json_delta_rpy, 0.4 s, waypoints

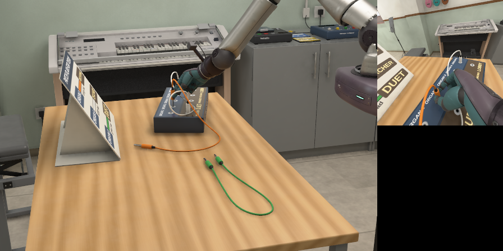R 565 -447 107, 68 -1 -73, -4 -100 -2, 1, tips 15 36 124, 16 59 126, 7 45 62, -10 43 55, -22 42 50. Base. Camera 872 1288 615, -19 -92 -34, -98 21 -3

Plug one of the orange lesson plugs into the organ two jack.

{"arm": {"position": {"x": 0.6, "y": 0.0, "z": -6.1}, "rotation": {"roll": 0.4, "pitch": 0.1, "yaw": -0.1}, "thumb": {"thumb_x": 4.0, "thumb_y": 17.0, "thumb_z": -6.0}, "index": {"index_x": 2.7, "index_y": -17.5, "index_z": -7.1}, "middle": {"middle_x": 0.0, "middle_y": 0.0, "middle_z": -0.1}, "ring": {"ring_x": -0.3, "ring_y": -0.6, "ring_z": 0.1}, "little": {"little_x": 1.0, "little_y": -1.4, "little_z": 1.2}}, "base": {"forward": 0.3, "left": -0.3, "turn_left": 0.0}}
